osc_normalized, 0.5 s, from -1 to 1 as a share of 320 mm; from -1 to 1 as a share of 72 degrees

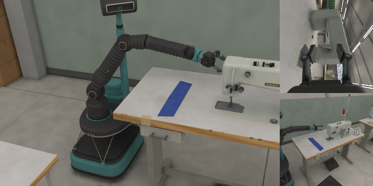R 93 826 891, 42 91 -3, 1 3 100, 55. Camera 1688 1067 1643, -79 -36 -49, -39 92 -6

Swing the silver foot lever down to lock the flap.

[-0.055, -0.058, 0.020, -0.001, 0.000, 0.001, -1.00]
